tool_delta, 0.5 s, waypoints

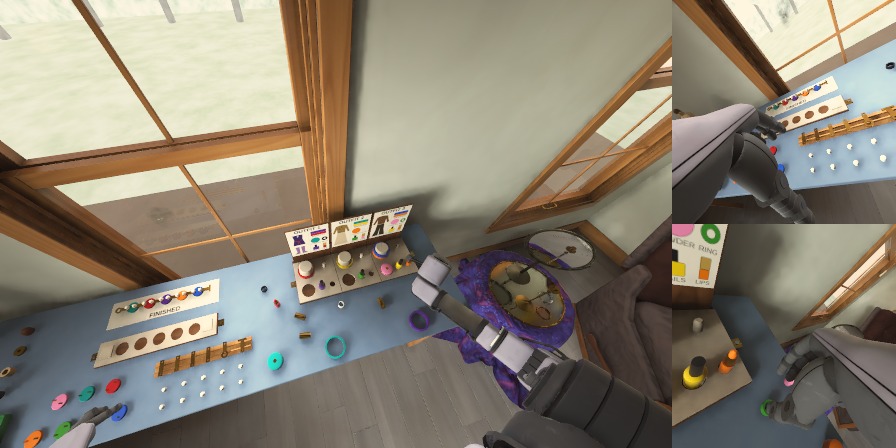R 359 817 368, 0 100 0, 71 0 71, 36, tips 15 21 124, 23 72 125, 5 72 125, -11 40 66, -27 37 59. L -482 669 -92, 0 100 0, 59 0 -81, 96, tips 15 12 123, 26 -105 124, 5 -106 125, -16 -106 122, -40 -102 103. Base. Camera 908, 0 81 59, 100 0 0

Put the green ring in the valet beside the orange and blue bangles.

R477502548500500499499t500501500i500499500m500501500r500500500l500500500 L500500500 B500500500
